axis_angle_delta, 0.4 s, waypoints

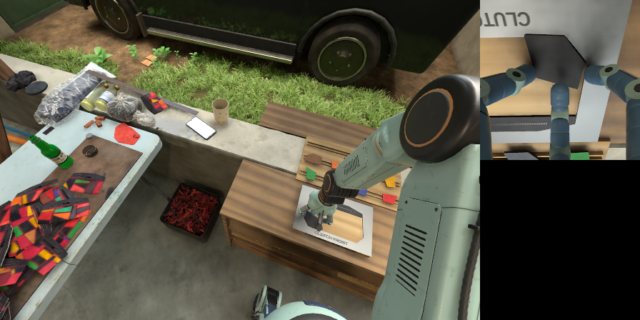R 378 92 39, 1 1 -100, 45 89 1, 35, tips 0 -35 146, 30 19 147, 5 -3 135. Base. Camera 33 239 808, 49 22 -84, 42 -91 0

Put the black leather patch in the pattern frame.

position: 0.5 0.2 -0.2; rotation: -0.83 -0.32 0.46 0.3; gripper: 3.7; thumb: 0.0 0.0 0.0; index: 0.4 -0.1 0.1; middle: 0.0 0.0 0.0
